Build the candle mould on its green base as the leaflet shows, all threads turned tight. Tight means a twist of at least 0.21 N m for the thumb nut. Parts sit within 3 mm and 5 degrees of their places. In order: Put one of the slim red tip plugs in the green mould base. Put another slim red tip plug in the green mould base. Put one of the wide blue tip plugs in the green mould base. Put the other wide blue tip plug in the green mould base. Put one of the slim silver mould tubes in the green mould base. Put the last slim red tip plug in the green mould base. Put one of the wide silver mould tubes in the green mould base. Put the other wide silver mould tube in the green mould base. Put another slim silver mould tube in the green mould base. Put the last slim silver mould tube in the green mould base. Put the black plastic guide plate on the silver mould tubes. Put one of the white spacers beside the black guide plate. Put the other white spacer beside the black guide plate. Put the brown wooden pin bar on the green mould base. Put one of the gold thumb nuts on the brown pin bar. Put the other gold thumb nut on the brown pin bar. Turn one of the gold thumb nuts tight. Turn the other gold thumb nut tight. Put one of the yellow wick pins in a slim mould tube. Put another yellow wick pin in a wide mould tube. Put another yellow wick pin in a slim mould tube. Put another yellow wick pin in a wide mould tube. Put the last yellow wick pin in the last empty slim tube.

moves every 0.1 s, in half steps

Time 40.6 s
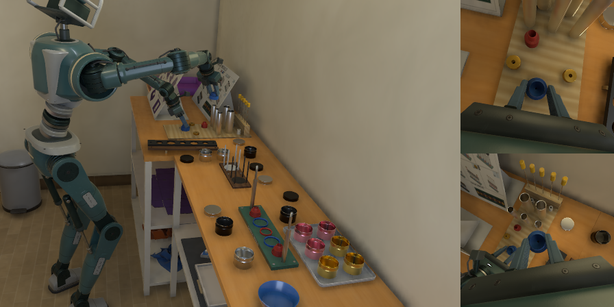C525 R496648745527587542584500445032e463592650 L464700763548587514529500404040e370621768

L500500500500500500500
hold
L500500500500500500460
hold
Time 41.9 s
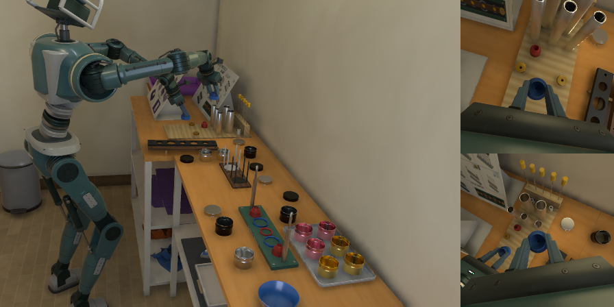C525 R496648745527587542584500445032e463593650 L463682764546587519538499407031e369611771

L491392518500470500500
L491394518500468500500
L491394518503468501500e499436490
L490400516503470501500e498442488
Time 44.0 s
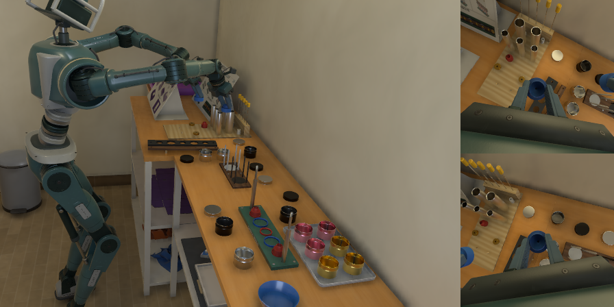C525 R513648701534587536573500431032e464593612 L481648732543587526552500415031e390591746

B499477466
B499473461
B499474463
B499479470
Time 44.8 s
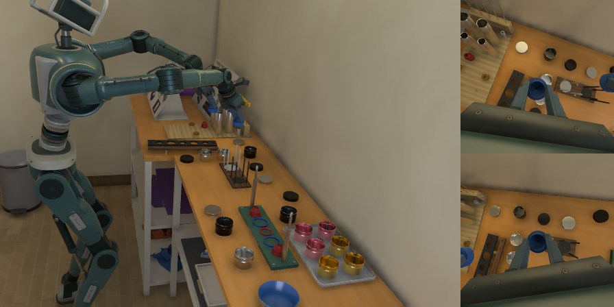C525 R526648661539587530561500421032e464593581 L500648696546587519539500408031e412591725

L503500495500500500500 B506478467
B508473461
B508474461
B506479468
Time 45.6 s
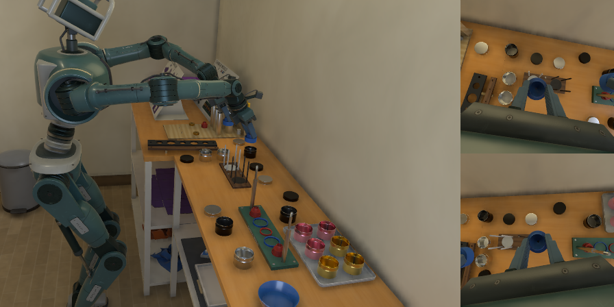C525 R538648620544587524548500412032e463593552 L517648659549587511523500403031e435591702

B513479464
B516474457
B515476459
B512482469
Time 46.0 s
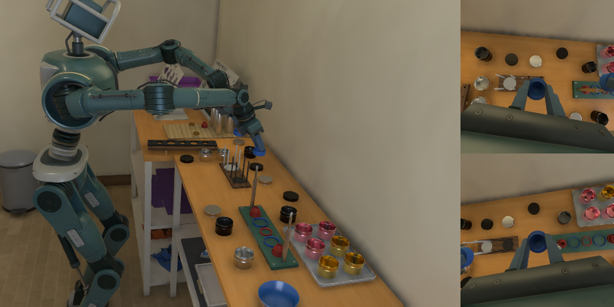C525 R545648590546587519537500407032e462593532 L529648631549587506511500401031e453591684

B506491484
B505494489
B510490478
B519482461
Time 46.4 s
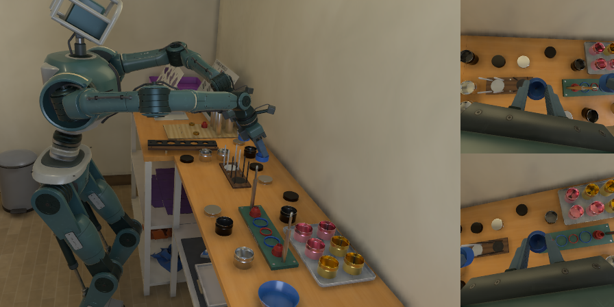C525 R546647578548587515531499405032e462592523 L533648619550586502506499400031e461591676

B524478452
B522479455
B515485469
B507493486
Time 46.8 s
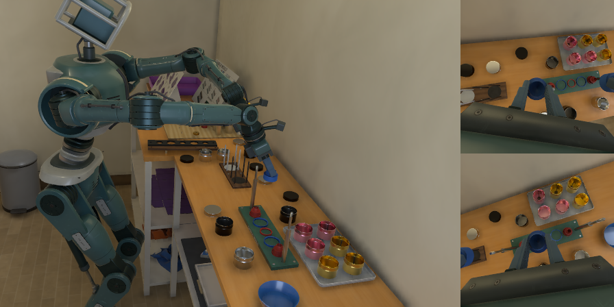C525 R551648546549587510519501402032e459593504 L543649589550587497493501400031e478591656

B508495486
B516490471
B525484456
R503506491 B528482452
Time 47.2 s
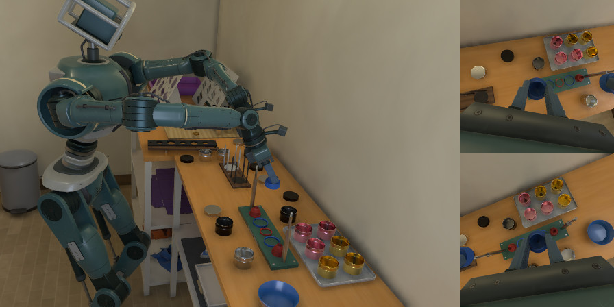C525 R552648529550587505511500401032e457592494 L548648572549587492484500401031e488591643

B524485459
B514491476
hold
hold
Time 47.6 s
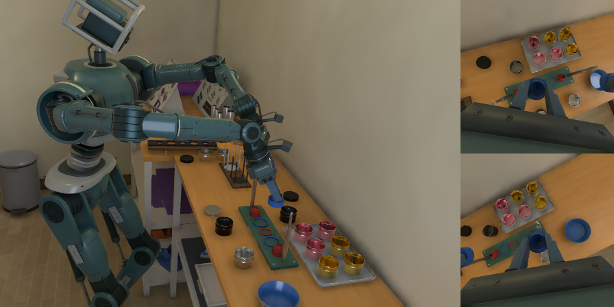C525 R552648509550587502502500400032e454593483 L551648553548587489476500403031e498591629

hold
hold
hold
hold
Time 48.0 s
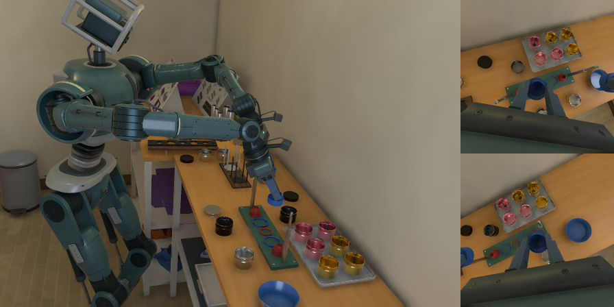C525 R552648510550587501503500400032e454592484 L551648554549587488477500403031e498591630

hold
L500524500
L500552500
L499578503
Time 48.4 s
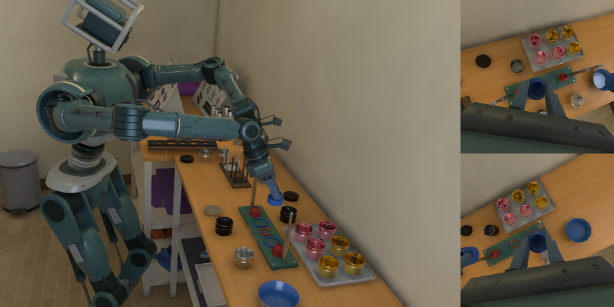C525 R552648510550587501503500400032e454592483 L551654554549587489477500403031e498594630

L499590503e506540494
L499596503e505544490
L498594501e504550488
L496598501e503556484
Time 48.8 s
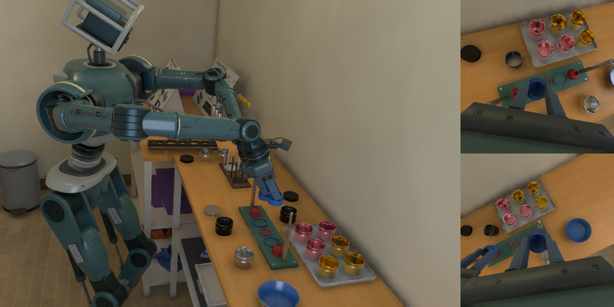C525 R552648510550587501503500400032e454592483 L551675555548587489477500403031e500604628

L499592503500500500500e499550485
L499580503e498546486
L498558501e498536486
L498532501
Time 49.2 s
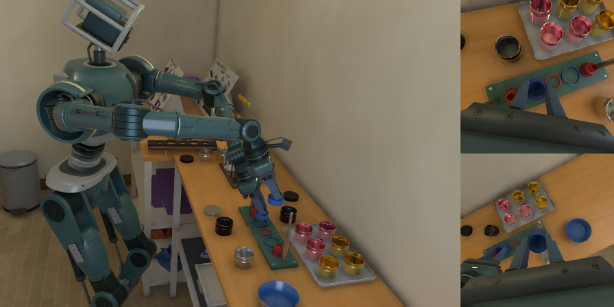C525 R552648510550587501503500400032e454592483 L551692555548587489477500403031e499614625

L500508500500500500500
hold
hold
L501512504
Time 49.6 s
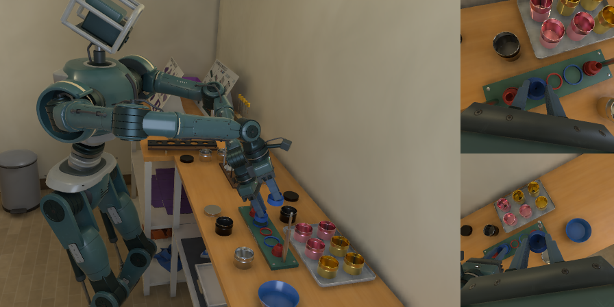C525 R552648510550587501503500400032e455592483 L551694555548587489477500403031e499615625

L500522506
L499524504
L500522500
L499524498
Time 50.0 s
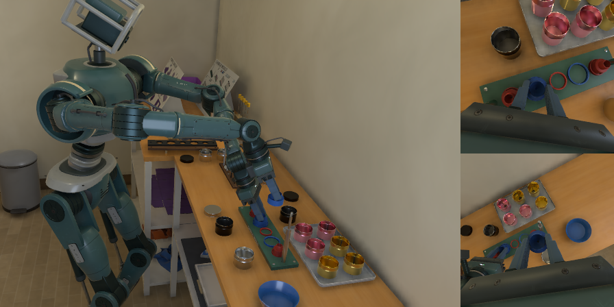C525 R552648510550587501503500400032e455592483 L551698556549587489477501403031e499618624

L498526501
L498526501
hold
hold
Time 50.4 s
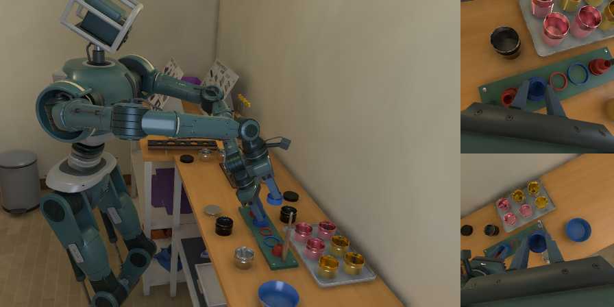C525 R551647510550587501503500400032e455592483 L551699556550586489477500403031e498618624

hold
L498514501
L498506501501500504510
L498504501
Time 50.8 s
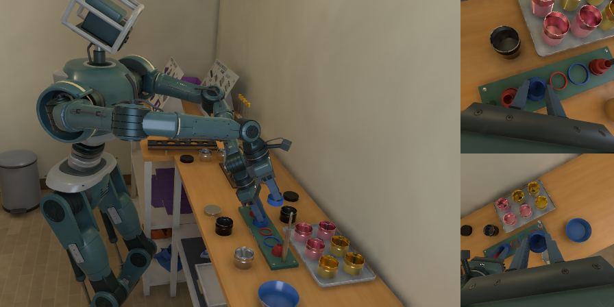C525 R552648510550587501503500400032e455592483 L551699556549586489477501403036e499618625

hold
L499502496501500502500
R501504502 L499498496
R504526511 L499472498e503474501
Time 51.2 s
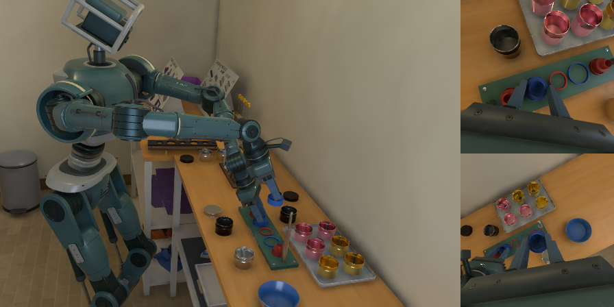C525 R552649511550587501503500400032e455592483 L551698556548587489477501403041e499618624

R508552523 L500438500500498500500
R511574532 L501410502500496500500
R513588538 L501398502500496500486
R514596542497498499500 L502390506500494500500e501434515
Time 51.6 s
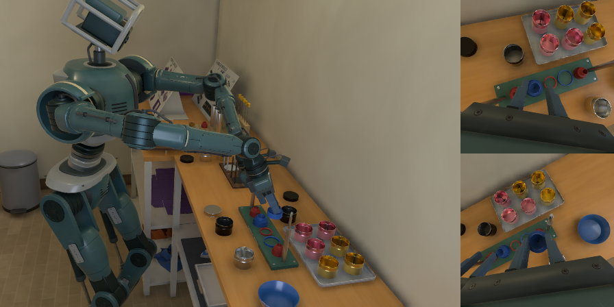C525 R555666518549587501503500400032e459599488 L551678556549587490480500402031e500607628

R514596542 L503394516500494500500
R512594542 L507410540500494500500
R512592542 L515432571500492500500
R512580536 L520460592500494500500e500468578
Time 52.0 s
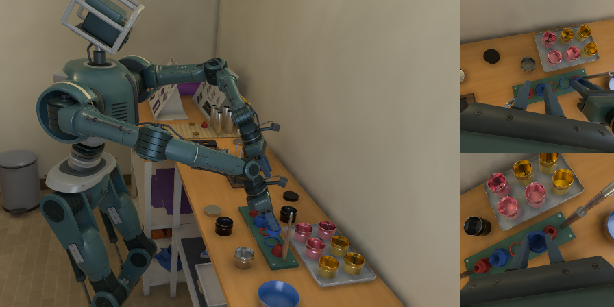C525 R557687527550587501503499400032e466611497 L553659567550587492485500401027e500595638

R509560527 L519484603500494500500
R504532513 L520492607501494502500
L521494609501494502500
R500498500 L520494607500494500500e483494583
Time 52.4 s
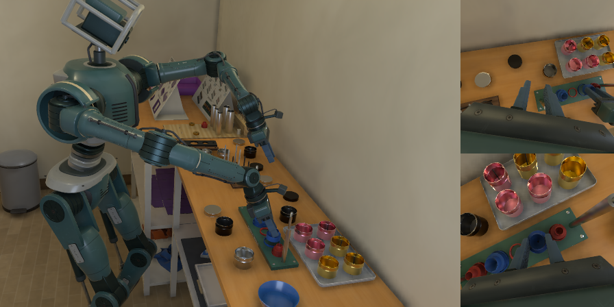C525 R558693530550587501503499400032e468616501 L557657592549587494489500401027e498593657

L519496609500494500500e478494581
L519496608500494500500e475500578
L522496611500494500500e471504577
L521494609500494500500e469506571
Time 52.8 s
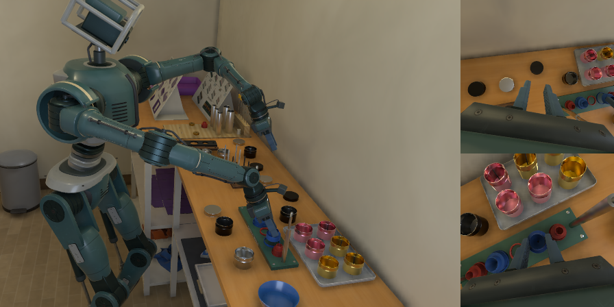C525 R558693530550587501503499400032e468616501 L562656616550587496493500400027e492592675

L521494609500494500500e467508566
L521494609502494499500
L520496607
L521494609500494500500
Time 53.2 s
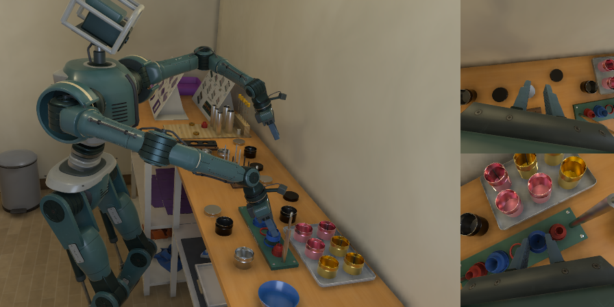C525 R558693530550587501503499400032e468616501 L566655640550586499497500400027e484595689

L521494609e469510542
L521496609501494502500e470504535
L520494607500494500500
L517494591500494500500
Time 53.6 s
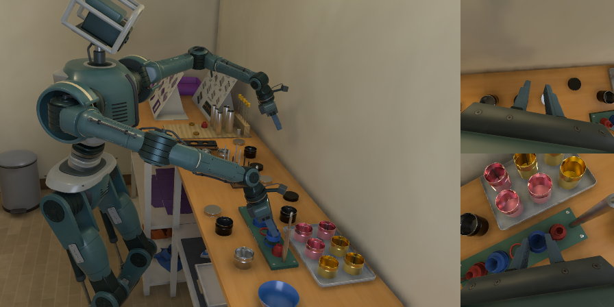C525 R558693530550587501503499400032e468616501 L571654664550587500502500400027e477597698

L513496572
L508498537
L502500512
hold
hold
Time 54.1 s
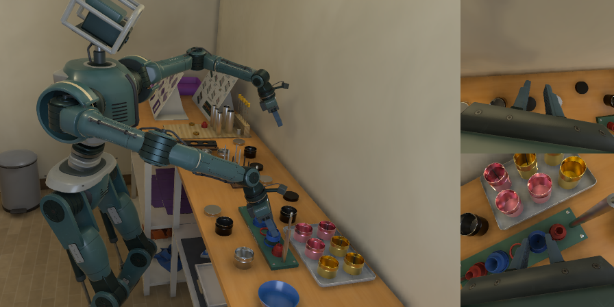C525 R558693530550587501503499400032e468616501 L572653672550587501502500400027e475599700

R499512504
R498524507
R499526504
R499522503
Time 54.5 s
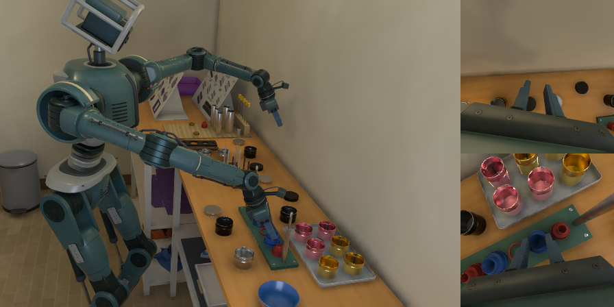C525 R558697531550587501503499400032e468619503 L572653671550587501503500400027e476599700

R499522503
R498528501
R498526501
hold
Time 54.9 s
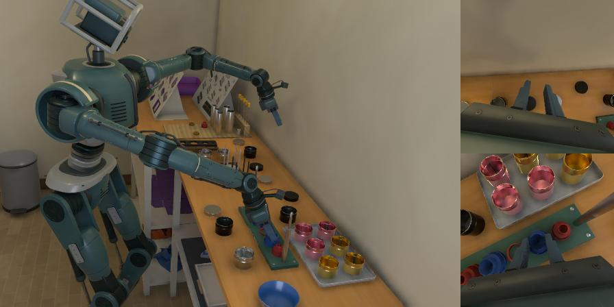C525 R558698531551586501503499400032e468620503 L571653671550586501503500400027e476599700

hold
hold
R498514501
R498506501499500504510
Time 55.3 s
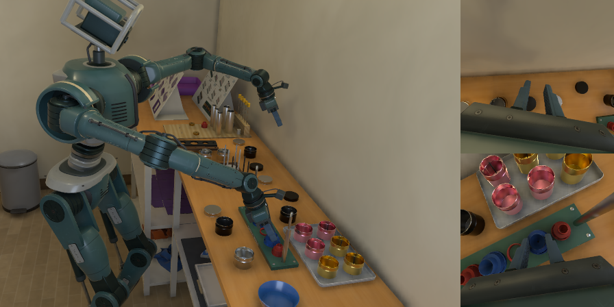C525 R558698531551586501503499400032e468620503 L572653671550587501503500400027e476599700

R498504501
hold
R499504504
R499498503
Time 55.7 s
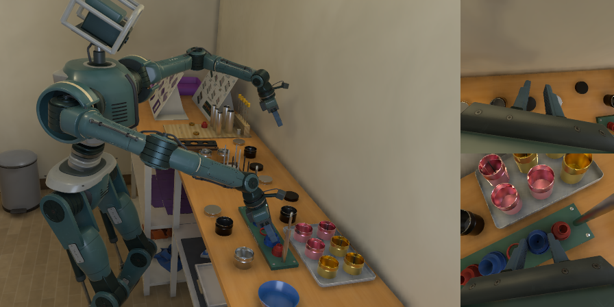C525 R558698531550587500503499400041e468620503 L572653671550587501503500400027e476599700

R499472503
R502438499500502500500
R502410499500508500500e498438486
R501396496500512500500e494430487
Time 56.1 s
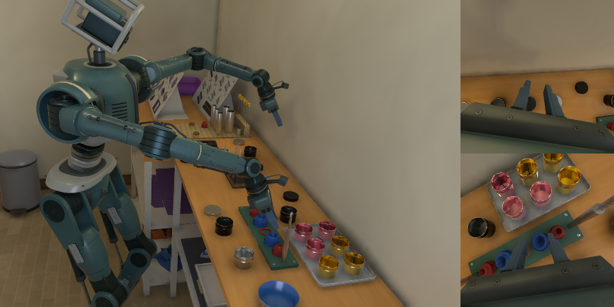C525 R558683531550587498499499400042e468612501 L572653671550587501503500400027e476599700

R501392483500516500500
R499398466500518500500
R501420439502518499500
R501440413502516499500
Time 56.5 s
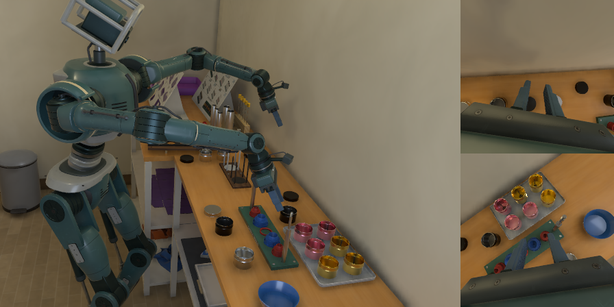C525 R558663521550586493486500401042e465599496 L572653672550587501503500400027e476598700

R500460397501516502500
R500468391500516500500
R500474391500516500500
R500474392500516500500
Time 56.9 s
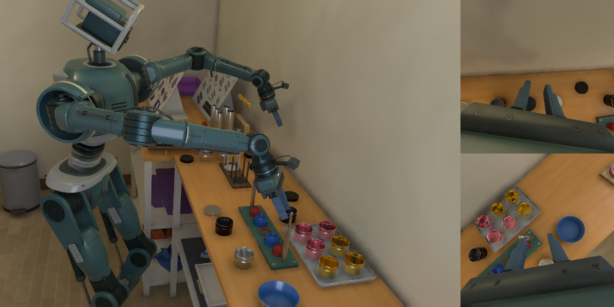C525 R558656497548587487474500403042e460598488 L572653671550587501503500400027e476598700

R500478405500514500500
R499484427500510500500
R500492460
R500498487
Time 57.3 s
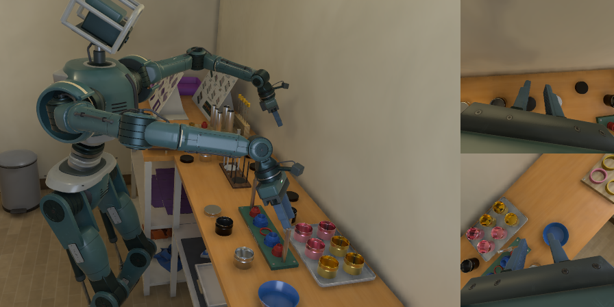C525 R558653484547587485469500405042e458598486 L572653671550587501503500400027e476598700

R500500500
hold
B499500501
B495503511
L500500500 B487507528
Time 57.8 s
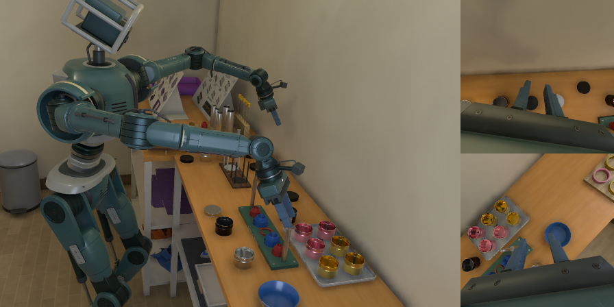C525 R560653488548587486471500404042e458598487 L569653676550587503505500400027e474598702

B479511544
B474513552
B476512549
B481509538
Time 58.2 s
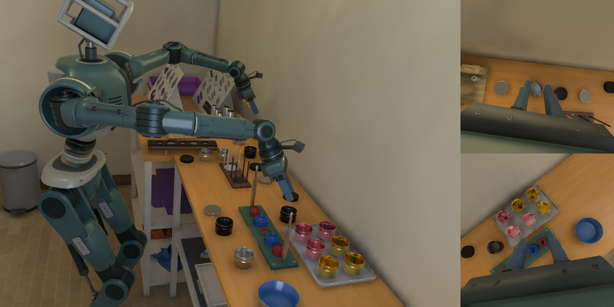C525 R564652522550587493486500401042e464598504 L545653709549587510520500402027e448599719

B491504519
B495503511
B492508521
B485515538
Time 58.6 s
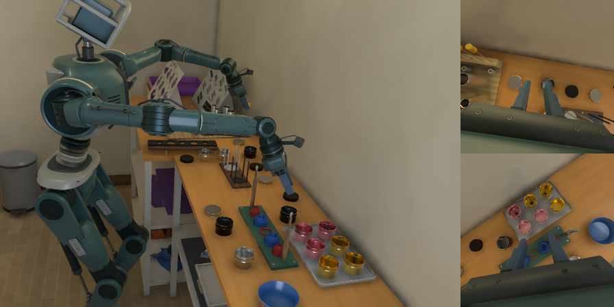C525 R565654535549587496492500400042e466598512 L535653720548587513526500403027e436598725

B480519550
B479519551
B483515542
B490509525
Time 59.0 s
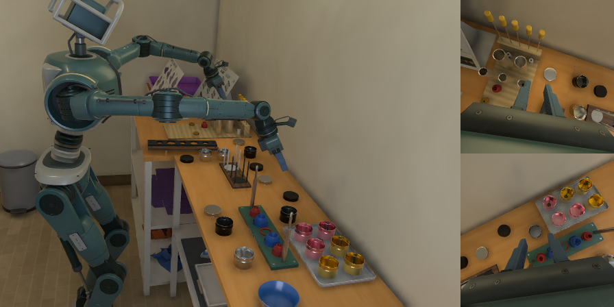C525 R564652569550587503506500400042e469598532 L507653749546587519539500408027e409599739

B496505512
B496508516
B491515533
B486522548
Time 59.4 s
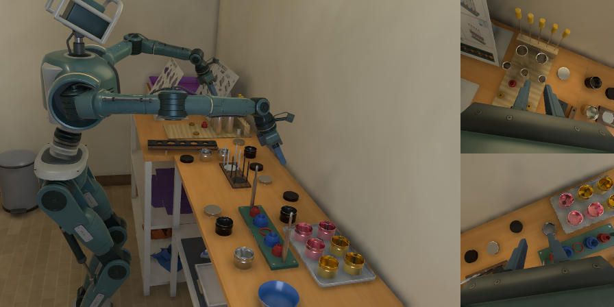C525 R563653587549587507514500401042e471598542 L493653762544587523546500411027e397598744

B485524552
B487521546
B491514531
B496507514
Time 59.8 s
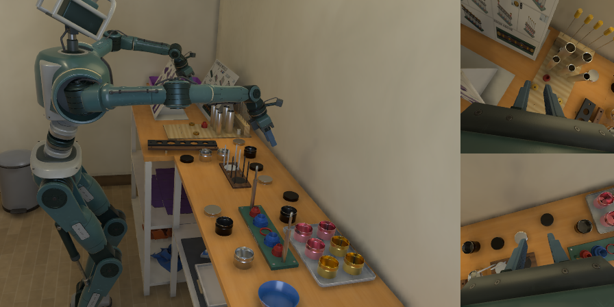C525 R557652618548587512525500403042e472598564 L467653783542587528556499417027e371599754

B498506512
B497512524
B495520540
B493525548
